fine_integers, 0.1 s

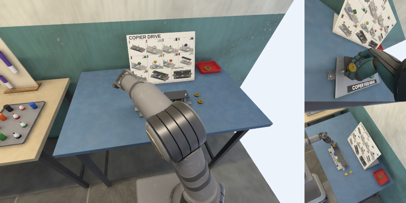R 515 120 76, -1 1 -100, 78 -63 -1, 30, tips 15 18 104, 20 61 105, 6 62 105. Base. Head -9 47. Camera 18 147 573, 68 -11 -73, -16 -99 0
51529,11990,7628,-28258,-13529,47,3033,1492,1814,10450,2048,6051,10505,606,6163,10483,0,0,0,-1609,8140

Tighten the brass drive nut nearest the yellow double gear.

51660,11941,7697,-23329,-20878,58,3141,1348,1734,10450,2048,6146,10505,551,6110,10478,-8,5,1,-1611,8139
